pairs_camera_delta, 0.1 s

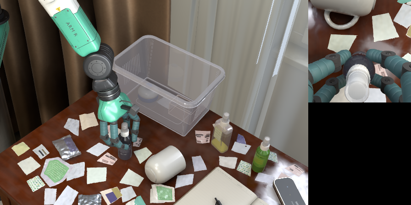R -82 104 1248, 22 82 52, -60 54 -60, 19, tips 18 -18 146, 18 17 146, -18 18 146, -18 -19 146. Camera 1014, 5 -72 -69

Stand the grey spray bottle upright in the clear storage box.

position x=+2 y=-27 z=-23 rotation rx=+0.0 ry=+0.1 rz=+0.0 grip=-15 thumb thumb_x=+0 thumb_y=+6 thumb_z=-2 index index_x=+0 index_y=-10 index_z=-3 middle middle_x=+0 middle_y=-8 middle_z=-2 ring ring_x=+0 ring_y=+9 ring_z=-3
